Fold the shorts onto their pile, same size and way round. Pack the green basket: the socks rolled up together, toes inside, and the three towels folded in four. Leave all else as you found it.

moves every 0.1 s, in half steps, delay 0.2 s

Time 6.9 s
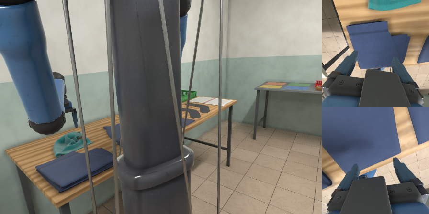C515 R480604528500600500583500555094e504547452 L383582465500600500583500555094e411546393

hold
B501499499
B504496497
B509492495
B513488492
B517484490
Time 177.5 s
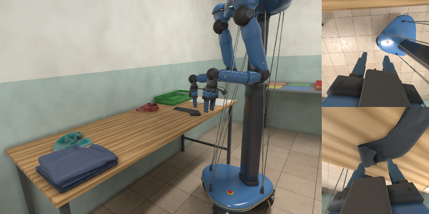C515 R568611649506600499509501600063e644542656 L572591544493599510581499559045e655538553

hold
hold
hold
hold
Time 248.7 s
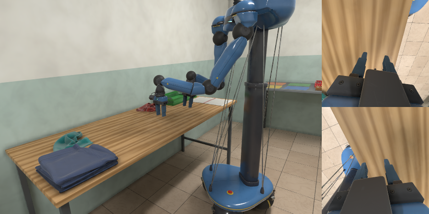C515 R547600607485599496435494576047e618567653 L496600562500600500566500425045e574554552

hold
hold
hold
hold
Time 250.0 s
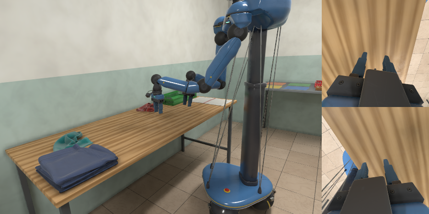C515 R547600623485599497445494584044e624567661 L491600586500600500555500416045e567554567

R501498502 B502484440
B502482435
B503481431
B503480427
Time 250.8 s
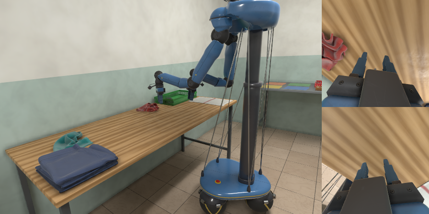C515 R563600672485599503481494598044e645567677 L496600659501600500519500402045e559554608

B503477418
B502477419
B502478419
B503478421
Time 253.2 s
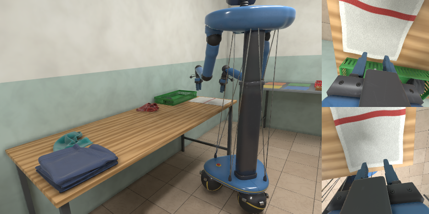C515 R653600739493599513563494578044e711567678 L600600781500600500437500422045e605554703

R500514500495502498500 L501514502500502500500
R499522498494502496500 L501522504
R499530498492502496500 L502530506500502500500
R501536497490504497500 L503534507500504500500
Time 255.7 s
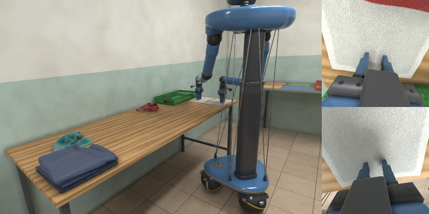C515 R653628738500600501566500575037e709567680 L601628784500600501434500425036e605551706

L499508496500500500490
R501506497 L499506496500500500490
R501506497500500500500
R502508499500500500493 L501508497497500499496
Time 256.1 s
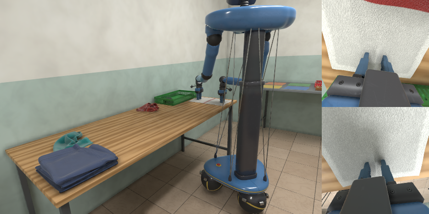C515 R653628738500600500566500575031e709567681 L601628784500600501434500425029e605551706

R501506497 L500506496
hold
hold
R501506497499500498493 L500506496500500500492
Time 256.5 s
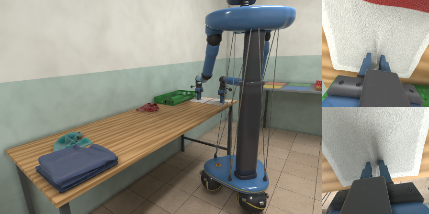C515 R653628738500600500566500575024e709567680 L601628784500600500434500425025e605551706

hold
R503506497
R503506497498500501500
hold
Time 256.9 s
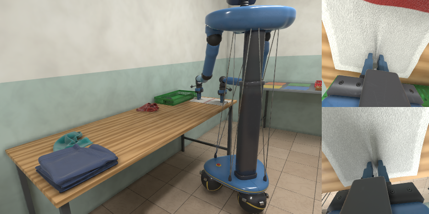C515 R653628738500600501566500575017e709567680 L601628784500600501434501425017e605552705

R503506497499500498494 L500506496498500501494
R503506497499500498500
R501506497 L500506496
R500506496498500501495 L500506496497500499495
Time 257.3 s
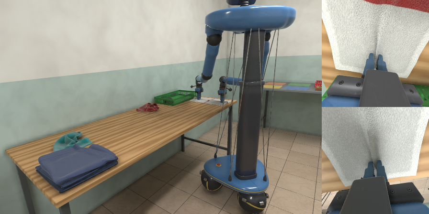C515 R653628737500600501566500575012e709567680 L601628784500600501434500425012e605552705

hold
L500506496500500500503
R503506497 L500506496500500500495
R502506495 L500506494
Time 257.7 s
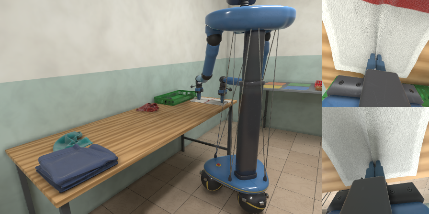C515 R653628737499600500566500575006e709567680 L601628783500600501434500425006e605552705

hold
hold
hold
hold
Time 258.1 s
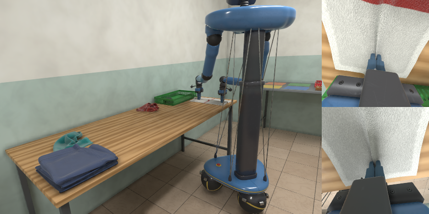C515 R653628737499600501566500575006e709567680 L601628783500600501434501425004e605552705

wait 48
R501496497 L499496496
R501486497 L499486496
R498470501 L498470501
R495456504 L494456502
R494448507 L491448503
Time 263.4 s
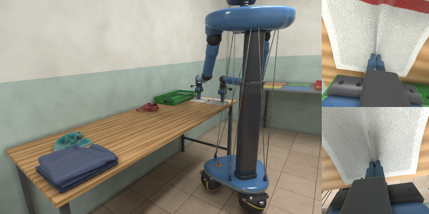C515 R653625737499600500566500575005e709567680 L601625783500600500434500425004e605553704

R493442509499498498500 L486442503500498500500
R490440514499494498500 L479440501500494500500
R487444518500490500500 L472444500498490501500
R489452521500486500500 L471452498498486501500
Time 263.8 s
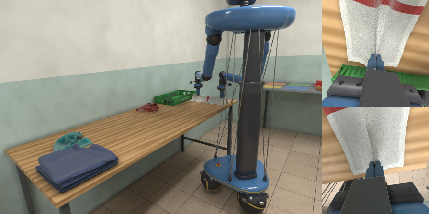C515 R651614739500600500565500576005e708566682 L599614784500600501435501424004e604553703

R490456525502484499500 L471458496500484500500
R493464528503480497500 L467464491504480499500
R495468534503478497500 L465468487505476496500
R496472540505474496500 L464472484505474496500
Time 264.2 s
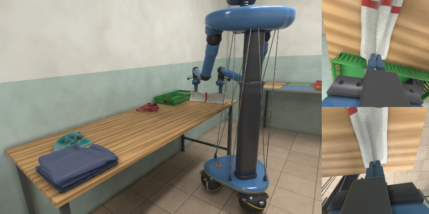C515 R649602745501600501554499584005e702565688 L591602783500600501445501416004e601553703

R496478542507472495500 L465476481506472498500
R496484542507472497500 L470484481506472498500
R494488541506472498500 L471490481504472499500
R491494540504474499500 L473494478504472499500
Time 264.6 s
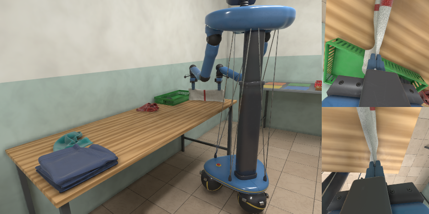C515 R648597754502600506536494593005e697564694 L583597779502600506463507407004e598555698

R489494540502474499500 L475496479504472499500
R487496541502474499500 L477498479502474499500
R486496542504474500500 L475496479502474499500
R486496542504474500500 L477496479502472499500
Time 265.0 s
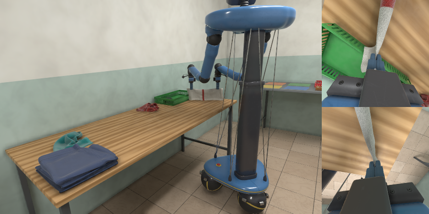C515 R646596763502600508516492598005e694561700 L578596774501600509483509402004e597558694

R484498542503474501500 L479498478502472499500
R483498540502474499500 L480498480500474500500
R482498539502474499500 L482500479500474500500
R480498537500474500500 L485500478500472500500
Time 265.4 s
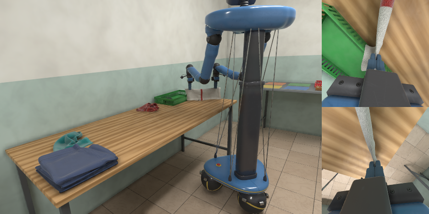C515 R642596772500599510496490599005e690559706 L573595769500599510503510401004e596559690

R480500537501474502500 L488500479500472500500
R479500536503474501500 L490500478501474502500
R479500536502474499500 L493500475501474502500
R479500536500474500500 L495500476500474500500
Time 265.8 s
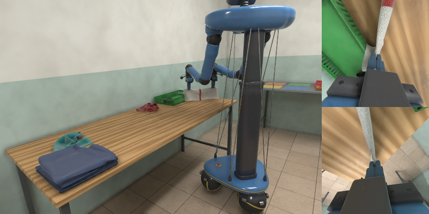C515 R638596780498599510479490597005e687556711 L570596765498599510521511403004e596560687

R477500536500476500500 L497502475499474498500
R479502529500478500500 L499502479500476500500
R483500523500482500500 L500502483500480500500
R487500518501488502500 L501502487500486500500
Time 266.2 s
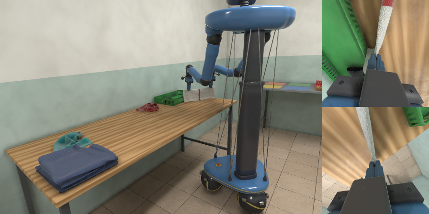C515 R632596788496599509459490591005e682550719 L569596760495599510541511410004e598562682

R493500509501492502500 L501500491500492500500
R497498503
hold
hold
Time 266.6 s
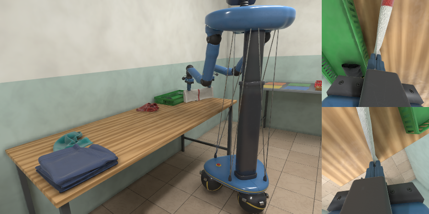C515 R630596791495599509453490588005e680548721 L569596758495599510547511413004e598563680

hold
hold
L500498500500498500500
hold
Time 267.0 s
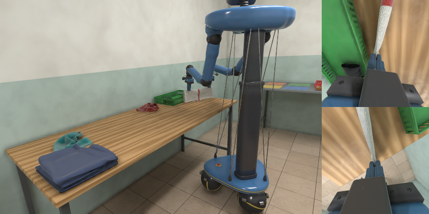C515 R630596791495599509453490588005e680548721 L569596758495599510547511412004e598563680

hold
R500500500
hold
hold
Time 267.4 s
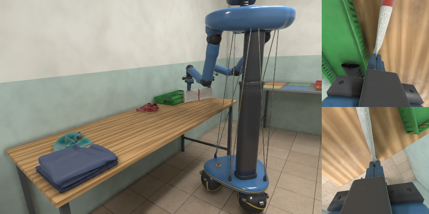C515 R630596791495599509453490588005e680548721 L569596758495599509548511413004e598563681

hold
hold
hold
hold
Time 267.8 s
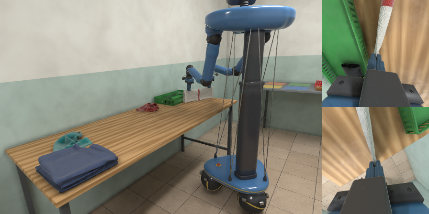C515 R630596791495599509453490588005e680548721 L569596758495599509548511413004e598563681

hold
hold
hold
hold
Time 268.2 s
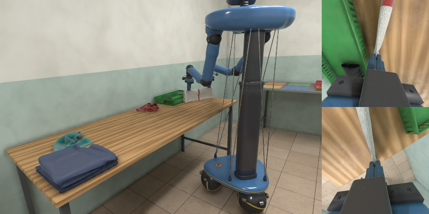C515 R630596791495599509453490588005e680548721 L569596758495599509548511413004e598563681

hold
hold
hold
hold
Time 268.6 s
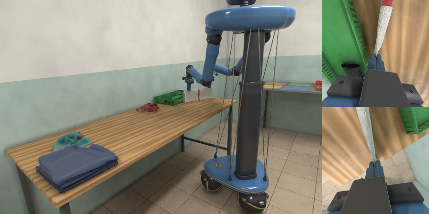C515 R630596791495599509453490588005e680548721 L569596758495599509548511413004e598563681

hold
hold
hold
hold
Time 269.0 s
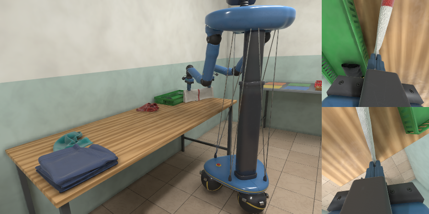C515 R630596791495599509453490588005e680548721 L569596758495599509548511413004e598563681

hold
hold
hold
hold
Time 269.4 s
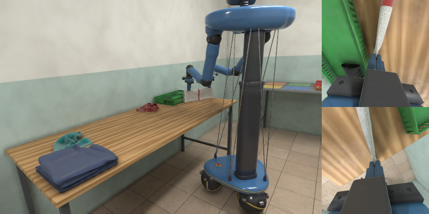C515 R630596791495599509453490588005e680548721 L569596758495599509548511413004e598563681

hold
hold
R501500497 L501500497
R504502492 L504502492
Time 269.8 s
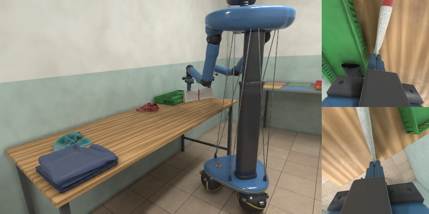C515 R630596791495599509453490588005e680548721 L569596758495599509548511413004e598563681

R508504486502498499500 L508504486
R511504479 L511506479
R516508473503500501500 L515508471503500501500
R520512467503500503500 L519512465505500502500
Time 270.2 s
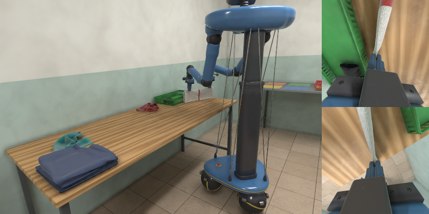C515 R632597788495599510452489587005e682550718 L571597755495599510548511413004e600564678

R520514463505500502500 L520514463505498502500
R520516461505500502500 L520514463505498502500
R520518463505500502500 L520516463506500504500
R520518463508500504500 L520520463508500504500
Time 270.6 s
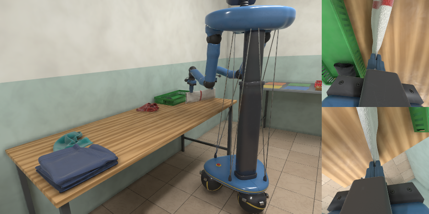C515 R636600780493599513453485587005e688556710 L575600747493599513547515413004e604566667

R518520463508500505500 L519520465508500504500
R519522465508500505500 L519520465510498505500
R519522465510500505500 L519522465513498506500
R517522466513500506500 L517524466514500508500
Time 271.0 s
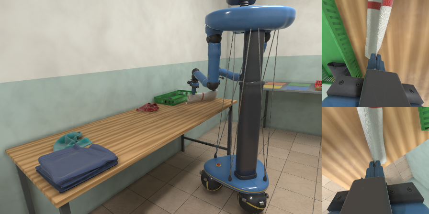C515 R640604773490598518453479586005e693561702 L579604740490598518547521414004e607567657

R518524468514500508500 L516524468514500508500
R519526470514500508500 L516524468515500507500
R517526470516500509500 L516526468516500509500
R516526468516500509500 L517526470517500511500
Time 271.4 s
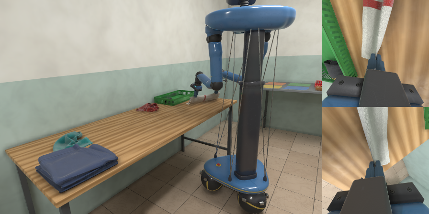C515 R644610766485595528455469583005e702565690 L583610733485595528545531417004e611566642

R516526468516500509500 L517524470519500510500
R515526471518500508500 L517526470518500508500
R515526471518500508500 L515526471518500508500
R516526473517500511500 L515528471518500508500
